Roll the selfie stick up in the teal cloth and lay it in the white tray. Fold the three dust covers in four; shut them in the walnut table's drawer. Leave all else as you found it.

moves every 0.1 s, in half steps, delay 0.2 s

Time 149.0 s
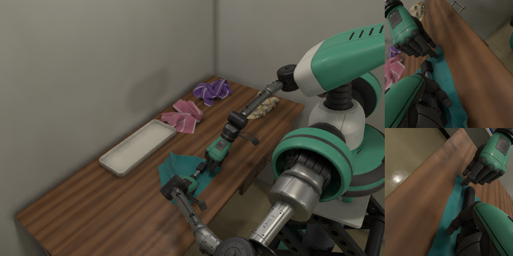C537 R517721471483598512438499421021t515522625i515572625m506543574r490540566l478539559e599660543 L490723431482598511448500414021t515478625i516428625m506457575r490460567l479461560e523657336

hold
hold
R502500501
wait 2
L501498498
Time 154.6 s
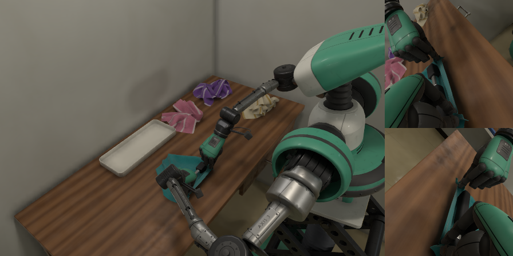C537 R512716470491599506438499421000t513538625i517552626m506544564r490541558l479540552e594658540 L488717436491599506448501414000t515460625i517446626m506456563r490459557l478459551e519664343

R479490513494500490500m500501499r499501499l500501499 L479490513492500489500
R479492513492500489500r499501499 L478492515492500489500
R478492515492500489500r499502499 L479492513492500491500
R478494515494500490500e481496489 L479494513493500492500
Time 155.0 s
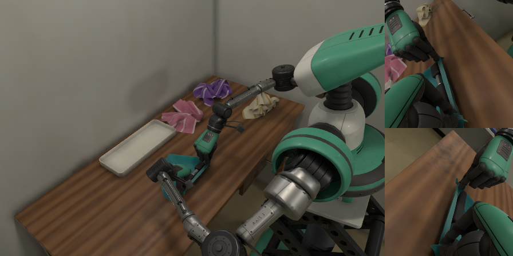C537 R508714473497600502438500421000t513538625i517552626m506545563r490542556l478541551e592657539 L485715438498600502448501414000t514460625i516446626m506455563r490457556l478458551e516667349

R479496513494500490500r500501500e482496487 L479496513493500492500
R477498512493500492500e483500486 L478498515495500493500
R478498515495500493500 L478498515495500493500
R478502515495500493500 L479500513495500493500
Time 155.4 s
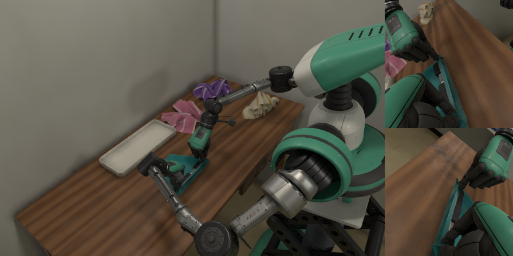C537 R503713476505600497438501421000t513538625i517552626m506545563r490543556l478541551e588657537 L480714441505600496448500414000t514460625i516446626m506455563r490457556l478458551e512670357

R478502515495500493500 L479500513495500493500
R478502515495500493500 L478502515495500493500
R478500515495500493500 L478500515495500493500
R478500515495500493500 L478500515495500493500
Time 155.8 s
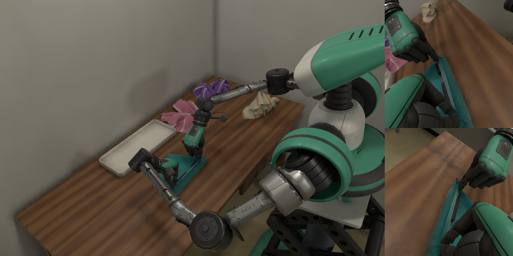C537 R499713479511599493438501421000t513538625i517552626m506545563r490543556l478541551e584658533 L476714444511599493448500415000t514460625i516446626m506455563r490457556l478458551e509671366

R479500513497500494500 L479502513495500493500
R479502513497500494500 L479502513495500493500
R481504513496502491500 L481504513495500493500
R485510510496500491500 L486510508495500493500
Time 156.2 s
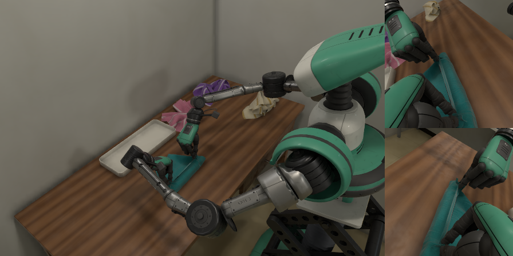C537 R494713482517598489439502421000t513538625i517552626m506545563r490543556l478541551e580658528 L471715447518598489448500414000t514460625i516446626m506455563r490457556l478458551e506671375

R490514506495500493500 L493516505495500493500
R496518503495500493500 L497518501494500494500
R503520499497500494500 L503520499496500495500
R505518498497500496500 L504518497497500496500
